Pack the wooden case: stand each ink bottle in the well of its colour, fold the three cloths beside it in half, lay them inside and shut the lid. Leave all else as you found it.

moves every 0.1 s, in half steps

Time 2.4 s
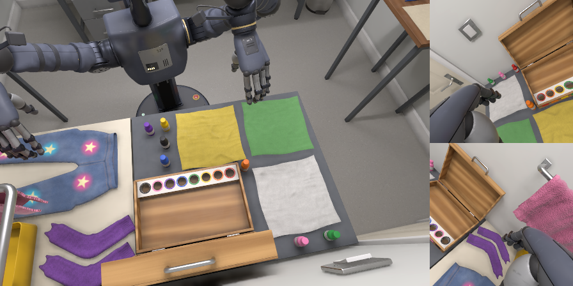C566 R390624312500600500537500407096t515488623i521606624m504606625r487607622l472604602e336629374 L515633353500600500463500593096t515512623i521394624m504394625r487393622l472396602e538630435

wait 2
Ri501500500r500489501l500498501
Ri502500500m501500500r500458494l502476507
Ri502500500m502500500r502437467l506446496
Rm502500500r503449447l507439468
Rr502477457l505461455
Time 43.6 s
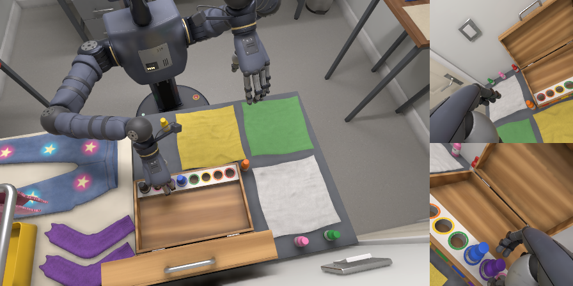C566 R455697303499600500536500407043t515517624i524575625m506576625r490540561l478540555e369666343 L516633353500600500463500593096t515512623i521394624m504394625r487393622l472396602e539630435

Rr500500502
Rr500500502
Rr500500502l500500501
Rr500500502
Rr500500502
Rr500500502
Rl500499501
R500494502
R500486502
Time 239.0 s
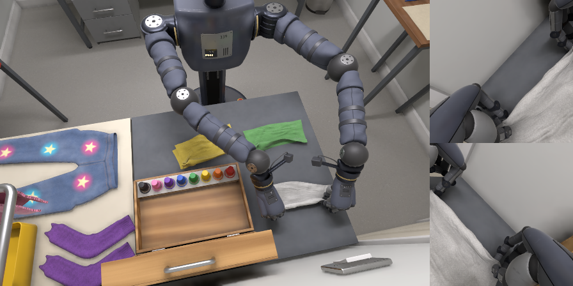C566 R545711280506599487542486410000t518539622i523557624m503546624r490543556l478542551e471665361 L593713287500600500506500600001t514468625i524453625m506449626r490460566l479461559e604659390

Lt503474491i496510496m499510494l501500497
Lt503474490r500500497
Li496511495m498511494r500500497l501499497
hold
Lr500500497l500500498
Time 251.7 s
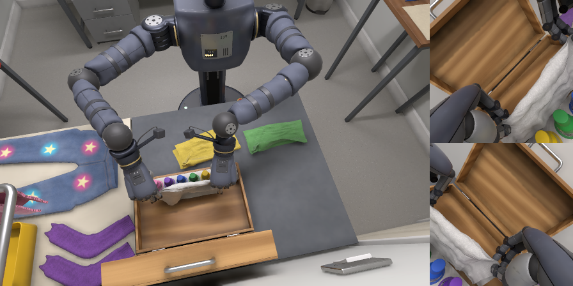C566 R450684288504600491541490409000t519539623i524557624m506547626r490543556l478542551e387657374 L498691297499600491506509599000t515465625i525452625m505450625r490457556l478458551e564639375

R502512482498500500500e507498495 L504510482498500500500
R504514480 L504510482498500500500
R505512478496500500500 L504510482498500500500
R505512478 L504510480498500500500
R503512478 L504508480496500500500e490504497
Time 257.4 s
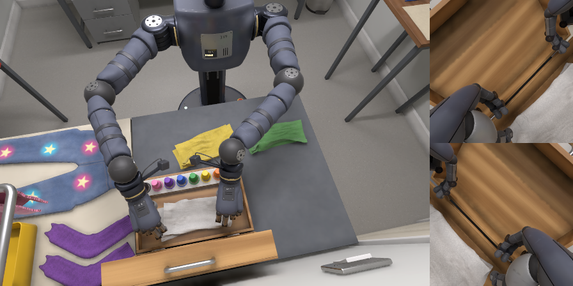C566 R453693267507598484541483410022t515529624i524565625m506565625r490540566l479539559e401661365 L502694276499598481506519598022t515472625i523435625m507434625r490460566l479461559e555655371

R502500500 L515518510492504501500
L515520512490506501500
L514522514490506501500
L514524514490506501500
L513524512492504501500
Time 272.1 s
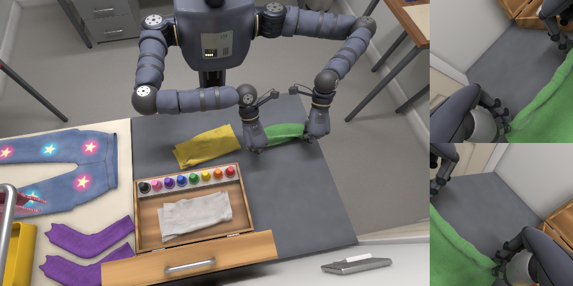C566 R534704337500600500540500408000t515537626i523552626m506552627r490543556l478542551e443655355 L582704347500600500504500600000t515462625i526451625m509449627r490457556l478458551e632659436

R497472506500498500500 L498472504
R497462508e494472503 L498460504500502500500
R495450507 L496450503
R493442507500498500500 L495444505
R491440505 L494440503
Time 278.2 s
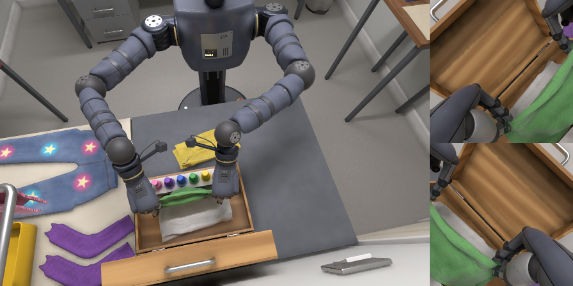C566 R451689279505599489541487410000t515537626i523552626m506552627r490543556l478542551e392661370 L499690288499599488506512599000t515462625i526451625m509450627r490457556l478458551e562649373

R504512480 L504512480496498500500
R504512482496500500500 L504512480496500500500
R504514482496502500500 L504512480496500500500
R504514482496500498500 L504514480496500500500
R504514482496500498500 L502514482496500502500
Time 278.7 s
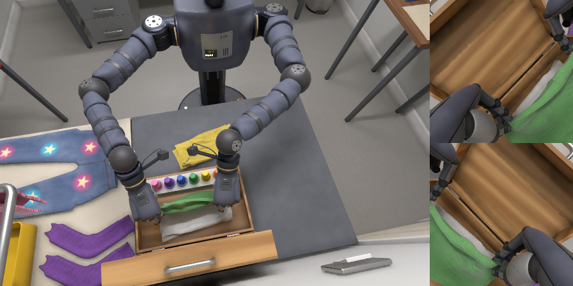C566 R452693274507599486541484410000t515537626i523552626m506552627r490543556l478542551e395662369 L500693283499599484506516599000t515462625i526451625m509450627r490457556l478458551e560652372

R502514482496500498500 L504514482496500502500
R502516482496500500500 L504516482494500499500
R502518482496500500500 L504516484494500499500
R504518484496500498500 L504516484
R504516484494500497500 L504516484496500502500
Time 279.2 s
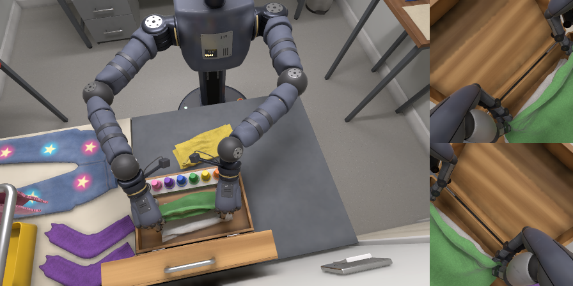C566 R453697270508598483541481411000t515537626i523552626m506552627r490543556l478542551e397665367 L501697278499598481506519598000t515462625i526451625m509450627r490457556l478458551e558655371

R504518486 L504518486
R502520486496500500500 L504518486496500500500
R502518486496500498500 L502518486496500500500
R501518488 L502518486496500500500
R503518490498500500500 L503516488496500500500
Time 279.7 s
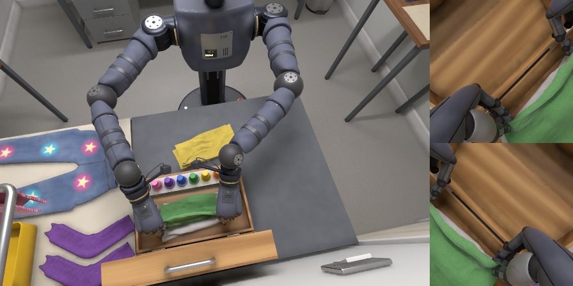C566 R453702266510597480540477411000t515537626i523552626m506552627r490543556l478542551e399668366 L502702274499597478506522597000t515462625i526451625m509450627r490457556l478458551e556659371

R503516490496500500500 L503514490496500502500
R501512492 L501512494
R500506496e502504500 L500508496e496514500
Re500496500 Le496512500
R500500500
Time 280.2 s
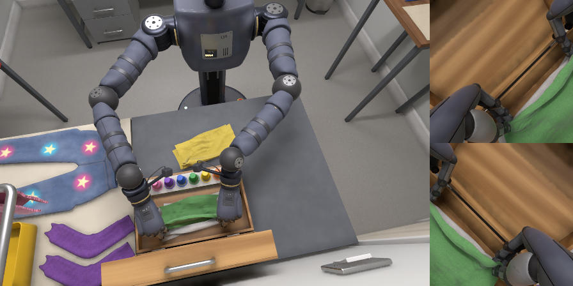C566 R454705264510597478540476412000t515537626i523552626m506552627r490543556l478542551e400669366 L502705272499597476506524597000t515462625i526451625m509450627r490457556l478458551e555662371

hold
L500500500
hold
L500500500
R498500500 L504500500
R496500498 L506500501
R494500497 L506500501
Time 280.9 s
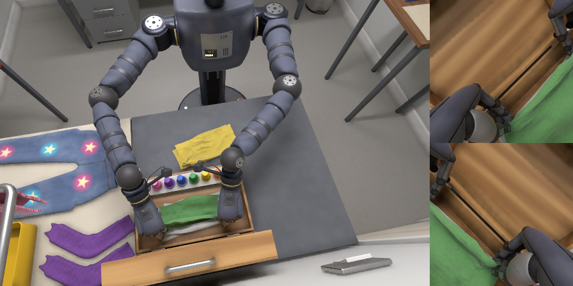C566 R453705264510597478540476412000t515537626i523552626m506552627r490543556l478542551e401669365 L503705272498597476506524597000t515462625i526451625m509450627r490457556l478458551e556662371

R496500500 L504498500
R496500500 L504498500
hold
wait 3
R500500502 Li495510496
Rt502520492i499493496m499491494r500499502l500499501 L500502502t502481493i496505498m497508495r500501502l500501501
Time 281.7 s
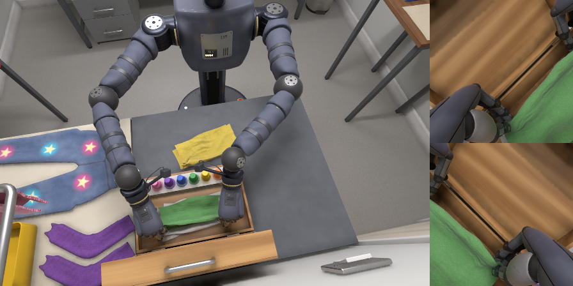C566 R453705264510597478540476412000t515537626i523552626m506552627r490543556l478542551e400669366 L503705272498597476506524597000t515462625i526451625m509450627r490457556l478458551e557662371

R500502504t501504497i501506500m500504497r500499504l501499502 L500502504t500497497i499493500m498496497r500501503l501503503
R500500504t500492499i500507499m500512498r500497507l501498507 L500502504t500509499i499486501m498487499r500502508l501502507
R500500504t500489500i500512500m500513499r500498508l500498505 L500500504t500512499i500485499m499486499r500501505
R500500504t499488500i500510499m500511500r500499505l500499503 L500502504t500512501i499489500m499488501l500500504
R500502504498500498500t500495500i500506500m500504500r500500502l500500502 L500500504498500500500t500505500i499496499m500495500r500500502l500500502
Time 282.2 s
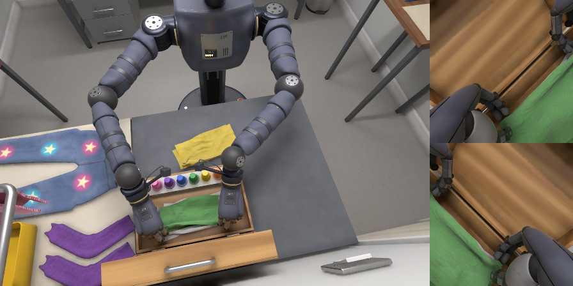C566 R453705264510597478540476412021t515529624i524564625m506565625r490540565l478539557e399669366 L503705273498597476506524597021t515471624i524435625m506435625r490459563l479461558e558662371

R500500502496500498500t500499500r500500501 L500500502496500500500i499499500m500499500
R500496500496500498500t500501500m500499500r500500501 L500496500496500500500t500499500m500501500r500500502
R500494498496500500500l500500501 L500494498496500500500m500501500r500500502
R503490492496500500500 L503488492494500501500
R503486488496500498500 L503484488
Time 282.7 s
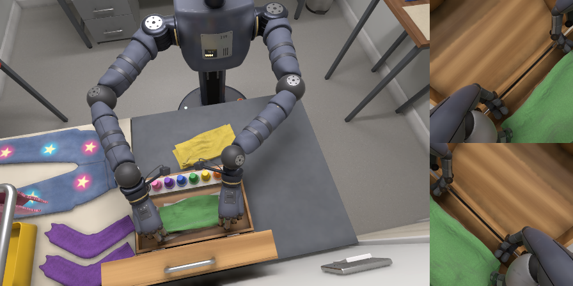C566 R453704264511596475540472412022t515528624i523565625m506566625r490540566l478539559e399670367 L503704273498596472506528596022t515472624i523434625m506435625r490459566l479461559e559662371

R504480484 L504482484498500500500
R502476486 L502478486
R503470492502500502500 L499472492504500500500
R500466500506500503500 L500466502508500501500
R499464512509500505500 L499462512510500499500
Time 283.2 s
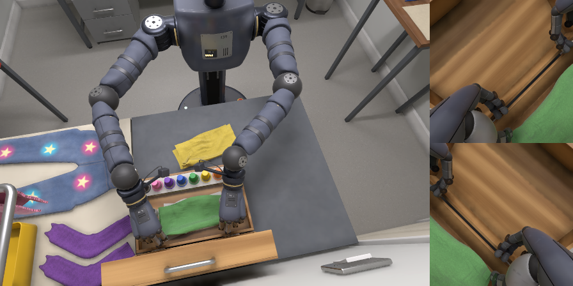C566 R453697261511596476540473412022t515528624i523565625m506565625r490540566l478539559e402667365 L504698270498597474506526596022t515471624i523434625m506435625r490459566l479461559e555659371

R497466522511500505500 L496464520512500497500
R497472526511500505500 L493472523512500499500
R495480524509500505500 L495482524508500499500
R496490514506500503500 L500492516504500498500
L501496506502500500500
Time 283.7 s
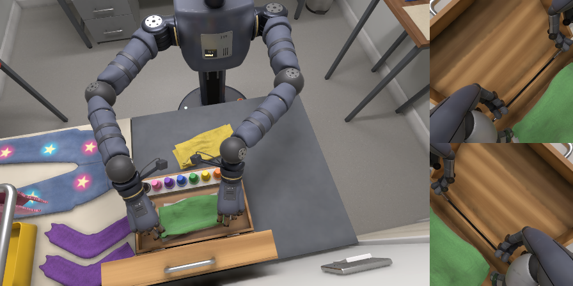C566 R452691267507598484541483410022t515528624i523565625m506565625r490540566l478539559e401662365 L503691276499598482506518598022t515471624i523434625m506435625r490459566l479461559e556655371

R500500500
hold
R502498502t500495500i500505500m500505500 Lt500505500i500496500m500495500
R501494506t500493500i500506500m500507500 L501494506t500513500i500488500m500488500
R503490512498500500500 L503490512t500512500
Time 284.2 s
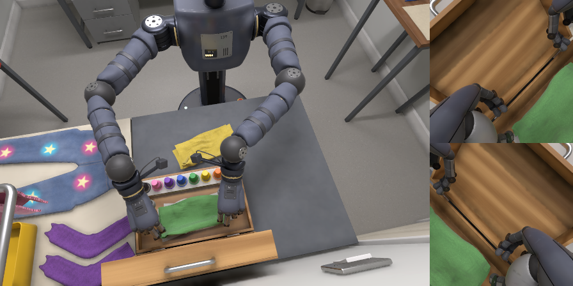C566 R452691267507598484541483410030t515525624i523569625m506570625r490540566l478539559e401662365 L503691276499598483506517598032t515476624i523430625m506430625r490459566l479461559e556655371

R505482525496500498500i500503500 L505482523502500500500e526482505
R508478535496500498500 L508478533e532476504
R511476544496500498500 L511476544502500498500m500499500
R512480548496500498500e465490524 L514478548504498500500
R514486552496500500500 L516484552504498500500
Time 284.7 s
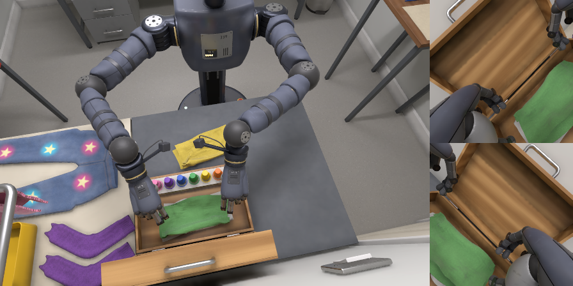C566 R455685278509598480540478411036t515522624i524572625m506572625r490540566l478539559e393661370 L506685287499599485505515599047t515484624i523422625m506422625r490459566l479461559e566650373

R514490554496498500500 L516490554504498500500
R515494556496498498500 L515494556504498500500
R515496556 L515496556504498498500
R515496556498500498500 L515496556504498498500
R515496556496498498500 L515496556504498500500e537490514
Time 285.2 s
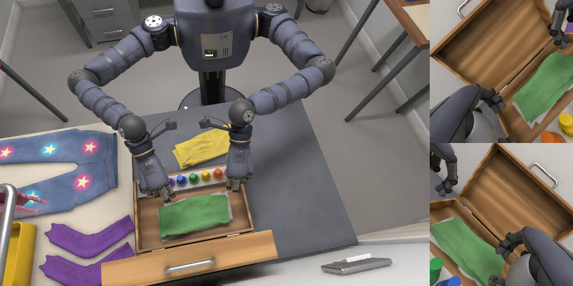C566 R459683293511597476540474412036t515521624i524572625m506572625r490540566l478539559e385661376 L510684303500599487503513599047t515484624i523422625m506422625r490459566l479461559e578648377

R515498556496498498500 L517496556504498500500e536486516
R517498556496500498500 L517496556504498500500
R517498556496500498500 L515498556506498499500
R515498556496498498500 L514500554506498499500
R513504556494498497500 L512502554504498500500
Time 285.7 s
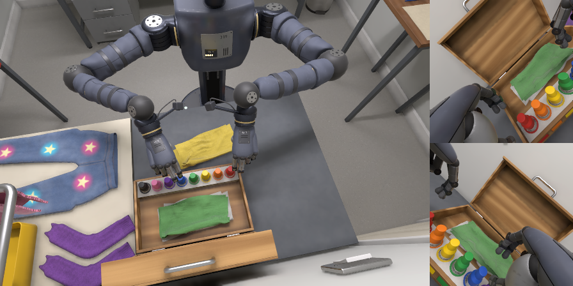C566 R464683309513595472541469414036t515521624i524572625m506572625r490540566l478539559e379662382 L514683318500600491501509600047t515484624i523422625m506422625r490459566l479461559e587646381

R512510554494498497500e481500522 L511506556504496500500
R512518552492498497500 L507512555506496499500
R510522552491498495500 L506518553508496499500e515494510
R508530549491500495500 L504522551508496501500
R509534545491498495500 L504524551508496501500
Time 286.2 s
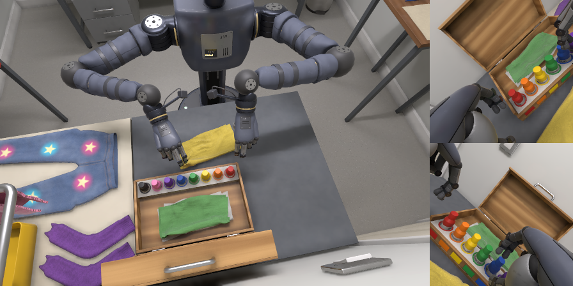C566 R467689322517592464540460417036t515521624i524572625m506572625r490540566l478539559e374664388 L516687333500600496497504600047t515484624i523422625m506422625r490459566l479461559e593645384

R509538539491498495500 L504530547
R506542531493500495500 L504532537506498499500
R503546523494500497500 L501534526
R502550516496498498500 L500536518504498500500
R501548508496498500500 L501536508
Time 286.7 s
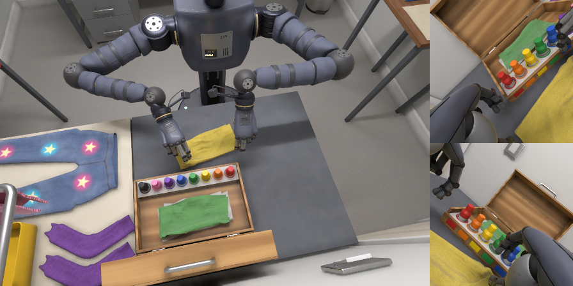C566 R468701329521589459539454421036t515521624i524572625m506572625r490540566l478539559e371670393 L517697341500600500495500600047t515484624i523422625m506422625r490459566l479461559e595649384

R502542504498500500500 L500530504
R502532502 L500522502
R500522500 L500514500
R500518500 L500508500
R500518500
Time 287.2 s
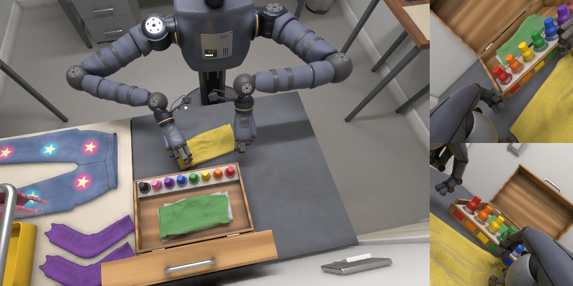C566 R468708329521588458539453421036t515521624i524572625m506572625r490540566l478539559e371674394 L517701341500600500495500600047t515484624i523422625m506422625r490459566l479461559e595652384

R500516500
R500510500
hold
hold
R498502502
R497502506
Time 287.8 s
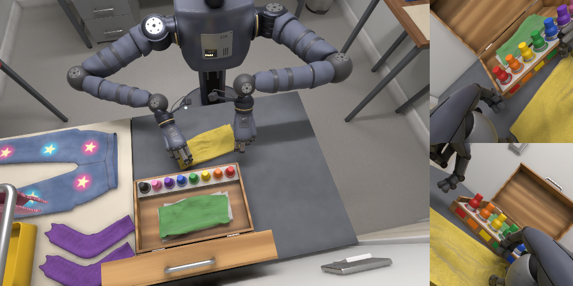C566 R468710329521588458539453421035t515522624i524572625m506572625r490540566l478539559e371675394 L517701341500600500495500600047t515484624i523422625m506422625r490459566l479461559e595652384

R497502510
R496500514502500500500
R496500518504500502500t501497501
R496500518504500502500e493488505
R494502517t501496501
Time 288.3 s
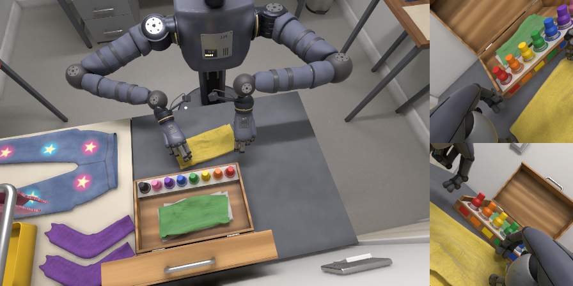C566 R467710333520590460540455420034t515523624i524572625m506572625r490540566l478539559e370674396 L517701341500600500495500600047t515484624i523422625m506422625r490459566l479461559e595652384

R494502517504500502500t500496501
R496502516
R497502512t500495501
R497502510502500500500
Rt500494500
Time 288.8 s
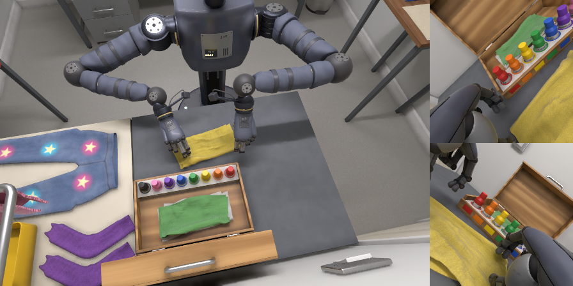C566 R466710337519590462540457419033t516524625i524572625m506572625r490540566l478539559e369673397 L517701341500600500495500600047t515484624i523422625m506422625r490459566l479461559e595652384

R500502502
Rt499494500
Rt499494501
hold
Rt499494501
R498498498
R496490498
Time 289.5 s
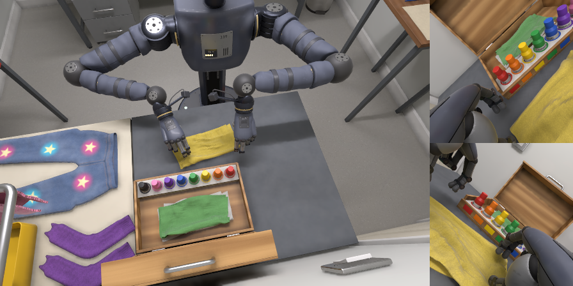C566 R466710337519591462540458419037t515520625i524572625m506572625r490540566l478539559e369672398 L517701341500600500495500600047t515484624i523422625m506422625r490459566l479461559e595652384

R493482493502504500500
R489478489504508500500t500499500
R482482484504510502500t501503499
R476490479504512502500t501504499
R477500477504514502500
